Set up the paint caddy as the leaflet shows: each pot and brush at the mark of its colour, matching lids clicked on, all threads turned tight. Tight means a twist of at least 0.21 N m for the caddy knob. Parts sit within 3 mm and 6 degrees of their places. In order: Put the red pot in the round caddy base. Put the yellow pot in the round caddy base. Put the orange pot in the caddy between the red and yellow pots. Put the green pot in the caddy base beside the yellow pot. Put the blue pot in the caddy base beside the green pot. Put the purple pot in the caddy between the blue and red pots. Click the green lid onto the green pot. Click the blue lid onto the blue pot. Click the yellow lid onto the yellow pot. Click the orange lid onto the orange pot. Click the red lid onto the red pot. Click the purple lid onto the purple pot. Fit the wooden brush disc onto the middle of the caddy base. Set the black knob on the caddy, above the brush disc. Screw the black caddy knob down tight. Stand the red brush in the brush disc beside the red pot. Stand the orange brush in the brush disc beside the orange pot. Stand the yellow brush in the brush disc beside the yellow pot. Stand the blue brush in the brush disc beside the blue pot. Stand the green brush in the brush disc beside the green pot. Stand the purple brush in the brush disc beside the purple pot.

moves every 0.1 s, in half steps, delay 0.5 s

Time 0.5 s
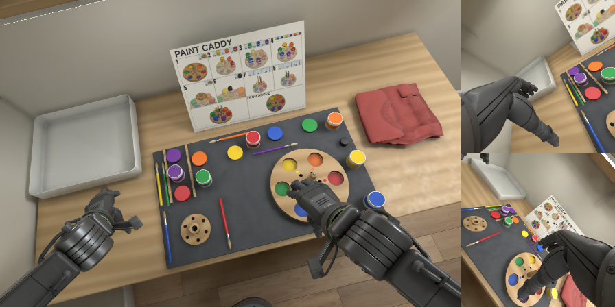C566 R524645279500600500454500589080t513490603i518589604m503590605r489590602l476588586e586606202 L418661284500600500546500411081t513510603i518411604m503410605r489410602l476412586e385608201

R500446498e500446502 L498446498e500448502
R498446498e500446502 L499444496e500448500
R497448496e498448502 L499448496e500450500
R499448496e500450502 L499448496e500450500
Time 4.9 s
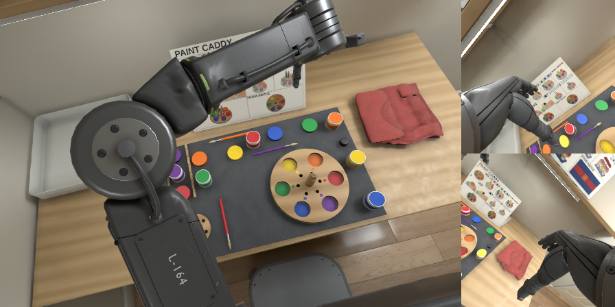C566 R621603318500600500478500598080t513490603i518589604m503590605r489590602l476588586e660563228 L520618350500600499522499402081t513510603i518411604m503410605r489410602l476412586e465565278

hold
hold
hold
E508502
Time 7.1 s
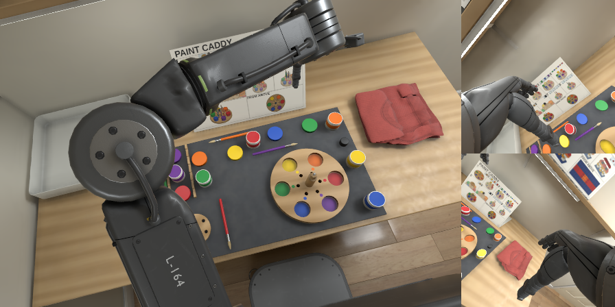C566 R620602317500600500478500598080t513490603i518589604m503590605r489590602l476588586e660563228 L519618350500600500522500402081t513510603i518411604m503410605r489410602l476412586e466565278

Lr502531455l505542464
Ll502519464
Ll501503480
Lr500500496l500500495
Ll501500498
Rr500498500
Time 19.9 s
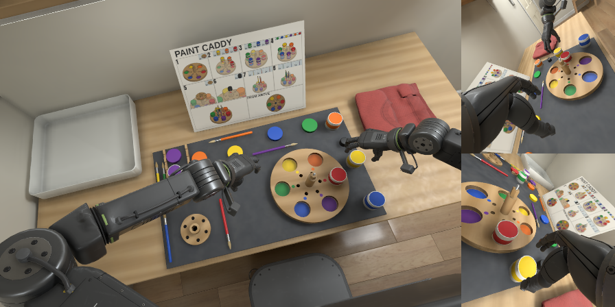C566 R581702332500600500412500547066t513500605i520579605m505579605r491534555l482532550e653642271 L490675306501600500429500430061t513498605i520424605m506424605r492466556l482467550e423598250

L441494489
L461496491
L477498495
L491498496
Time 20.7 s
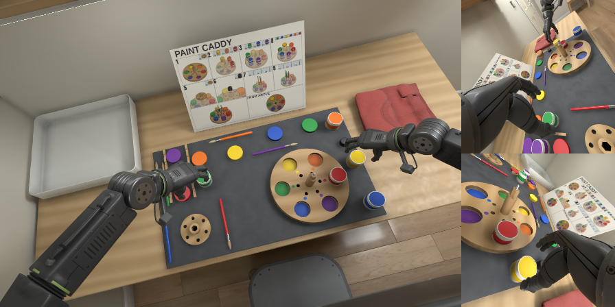C566 R581702332500600500412500547066t513500605i520579605m505579605r491534555l482532550e653642272 L459671301501600500426500432061t513498605i520424605m506424605r492466556l482467550e416602222

hold
L502500500
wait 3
R503514503t500502500i500497500m500497500
R505528505t500505500i500494500m500495500
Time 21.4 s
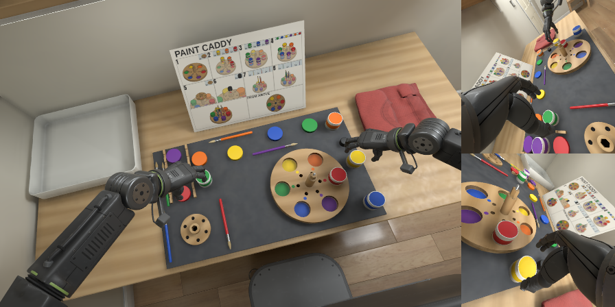C566 R581702332500600500412500547066t513500605i520579605m505579605r491534555l482532550e653642272 L458671301501600500426500432061t513498605i520424605m506424605r492466556l482467550e416603222

R505540505m500495500
R504544501t500505500i500495500m500495500
R500536498t500504500i500495500m500495500
R500526498t500504500i500495500m500495500
R500514498t500504500i500495500m500495500
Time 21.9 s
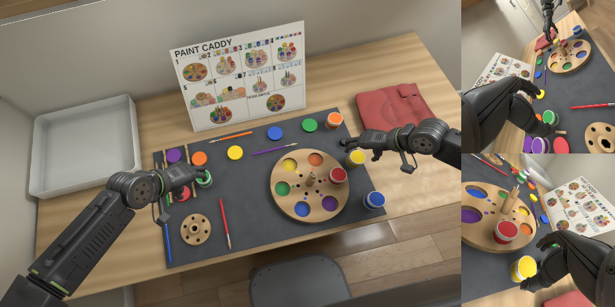C566 R581703333500600500412500547065t513500605i520578605m505579605r491534555l482532550e652642272 L458671301501600500426500432061t513498605i520424605m506424605r492466556l482467550e416603222

Rt500504500i500495500m500495500
Rt500504500i500495500m500495500
Rt500499500i500501500m500495500
Rt500506500i500498500m500498500
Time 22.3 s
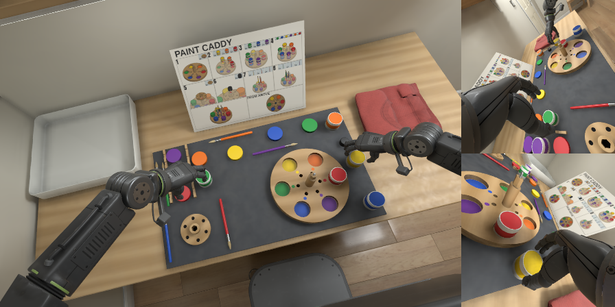C566 R581710333500600500412500547052t513506605i520571605m505572605r491534555l482532550e650645271 L458672301501600500426500432061t513498605i520424605m506424605r492466556l482467550e416603222

Rt500514498i500495499m500496498r500500498l500500498
Rt501521497i499491499m500493498
Rt501518497m500492498r500500497l501500498
R500490500t501519497i499490499m500490498l501501498
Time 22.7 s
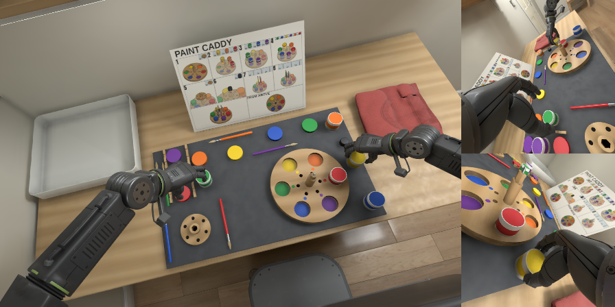C566 R581712333500600500412500547044t513509605i520566605m505566606r491534555l482532550e650646271 L458671301501600500426500432061t513498605i520424605m506424605r492466556l482467550e416603222

R498476500r500500498
R484460507r500500498l500500498
R461448518500502500500
R431448534500506500500t502519497r500500498l500500498
R404458546500510500500
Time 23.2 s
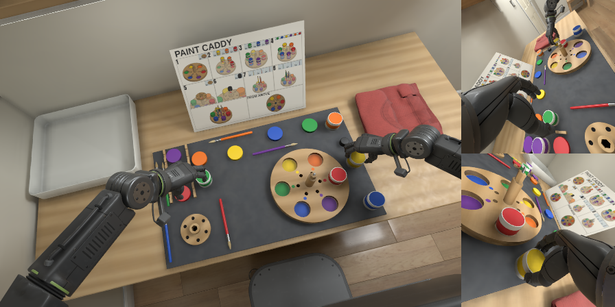C566 R581712333500600500412500547041t513512604i520566605m505566605r492533553l482533548e650646271 L458671301501600500426500432061t513498605i520424605m506424605r492466556l482467550e416603222

R383468546500512500500
R369474535500512500500r500501498l500501499
R365476509502512500500
R367478481502514500500
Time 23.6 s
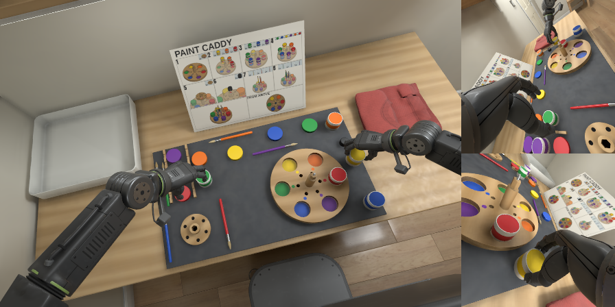C566 R579706335500600500412500547041t513511605i520565605m505565605r492533551l482533545e649645273 L458671301500600500426500432061t513498605i520424605m506424605r492466556l482467550e416603222

R375482456502512500500
R388490442502512500500
R408502445
R430520454500506502500
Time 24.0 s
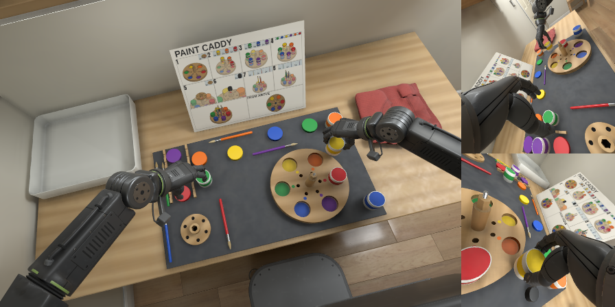C566 R560701342500600499415501552041t513511605i520565605m505565605r492534549l482534544e636652282 L458672301500600499426500432061t513498605i520424605m506424605r492466556l482467550e416603222

R456530470500504502500
R479532483
R493524492
hold
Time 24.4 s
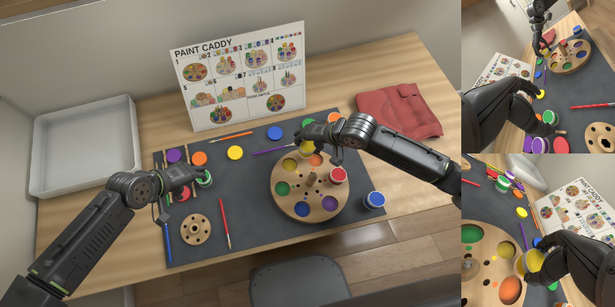C566 R538698337500600500419501558041t513511605i520565605m505565605r492534548l482534543e621658285 L458672301501600500426500432061t513498605i520424605m506424605r492466556l482467550e416603222

hold
hold
L502498498
hold
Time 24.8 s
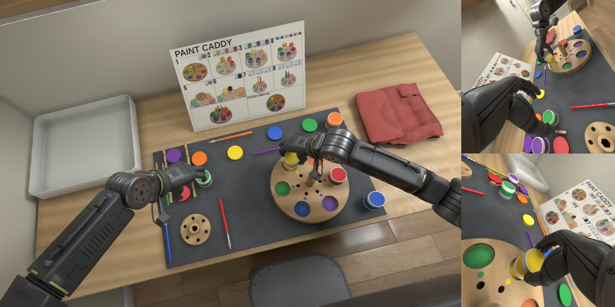C566 R529702331500600500421500561041t513511605i520565605m505565605r492534548l482534543e614663283 L458672301501600500426500432061t513498605i520424605m506424605r492466556l482467550e416603222

hold
hold
R504498499
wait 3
R502500502
R503504505498500500500
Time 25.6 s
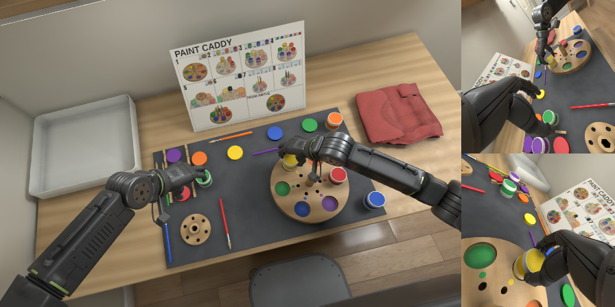C566 R528704331500600500421500561041t513511605i520565605m505565605r492534548l482534543e613663282 L458672301501600500426500432061t513498605i520424605m506424605r492466556l482467550e416603222

R503508503
R502512500
R502514498
R502516498500500502500
R502516498
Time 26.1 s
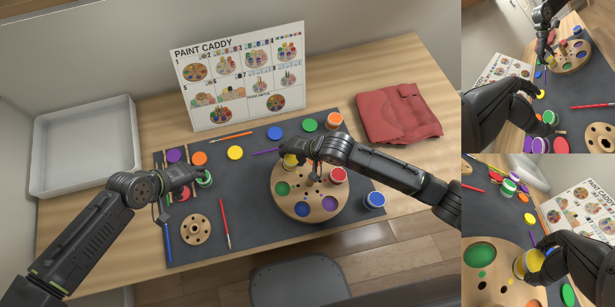C566 R529704332500600500421500561041t513511605i520565605m505565605r492534548l482534543e614663282 L458671301501600500426500432061t513498605i520424605m506424605r492466556l482467550e416603222

R502516498
hold
hold
hold
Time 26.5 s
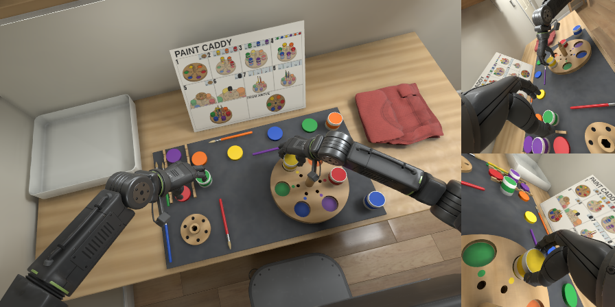C566 R529706332500600499421501561041t513511605i520565605m505565605r492534548l482534543e613663282 L458672301501600500426500432061t513498605i520424605m506424605r492466556l482467550e416603222

hold
Rt501510499i499495499m500495499r500501500
Rt501500500i500499500m500499500r500500499
R502496498t500499500i500501500m500501500r500499500
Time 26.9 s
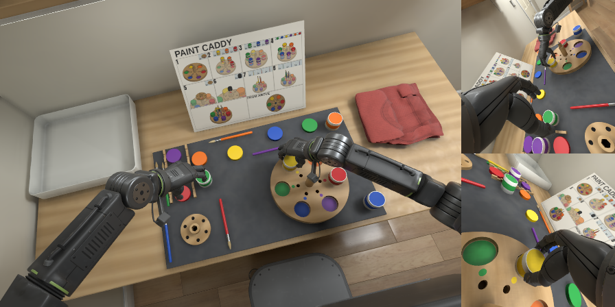C566 R529709332499600498421500561041t513511605i520565605m505565605r492534548l482534543e613664282 L458672301501600500426500432061t513498605i520424605m506424605r492466556l482467550e416603222

R502494498t500499500i500502500m500502500r500499500
R502480498t500499500i500502500m500502500
R504466501t500498500i500503500m500503500
R517450514500498500500t499493500i500508500m500508500r500500502l500499502
R536442531500496500500t499491500i500511500m500511500r500501504l500499504
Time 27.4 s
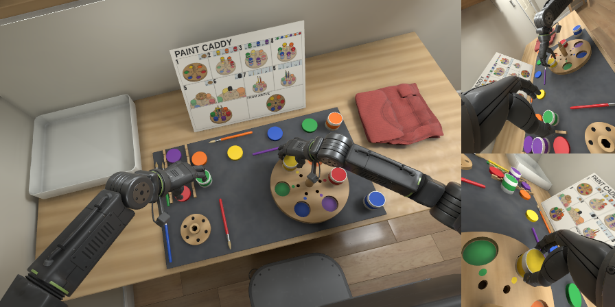C566 R529709332499600498421500561043t514510605i520566605m505566605r492535548l482534543e613664281 L458672301501600500426500432061t513498605i520424605m506424605r492466556l482467550e416603222

R562446555500494500500r500500504
R584460574500490500500
R598474585500488500500r500500502l500500501
R603484590502488500500r500500502l500500501
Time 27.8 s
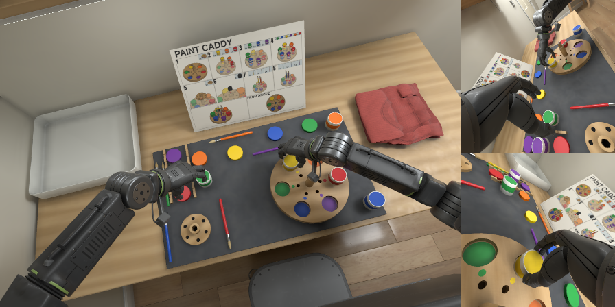C566 R529706332499600499421500561047t514508605i520568605m505568605r492534548l482534543e613663282 L458671301501600500426500432061t513498605i520424605m506424605r492466556l482467550e416603222

R604490593502488500500l500500501
R602496592502488498500r500500502l500500501
R595500587502488498500l501500502
R587506579502490500500
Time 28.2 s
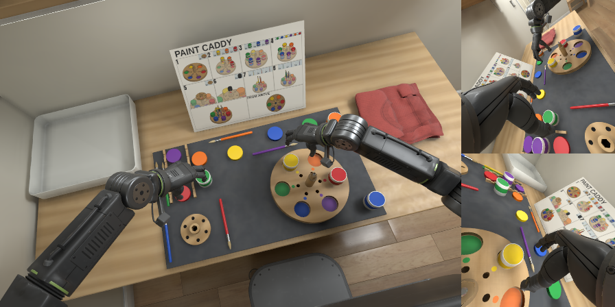C566 R537698340500600499419500558066t513500605i520579605m505579605r492534552l482533547e619658286 L458672301501600500426500432061t513498605i520424605m506424605r492466556l482467550e416603222

R570516563502492500500
R555526547
R533528526
R516526512
